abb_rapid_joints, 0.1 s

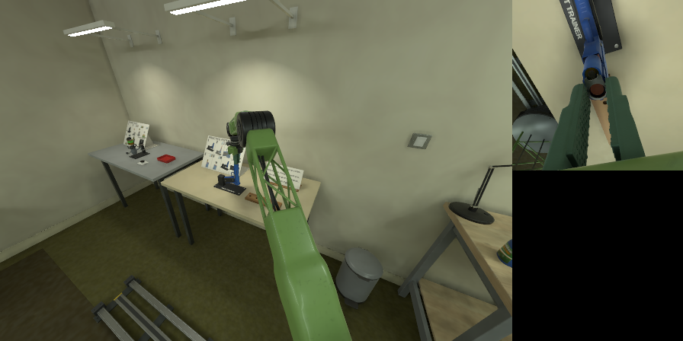R joints -3 51 59 0 69 -42, 1074 49 228, 0 0 -100, 71 -70 1, 17. Torso joints 633. Base. Head -14 29. Camera 28 173 761, 85 -21 -49, -24 -97 0
MoveAbsJ [-2.8,51.3,59.4,-0.3,69.1,-42.2], vmax, fine, tool0;
g_MoveTo 17.4;
Set_torso [633.1];
Set_base [0.0,0.0,0.0];
Set_head [-13.9,29.3];

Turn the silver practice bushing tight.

MoveAbsJ [-2.8,51.2,59.4,-0.3,69.2,-41.7], vmax, fine, tool0;
g_MoveTo 57.6;
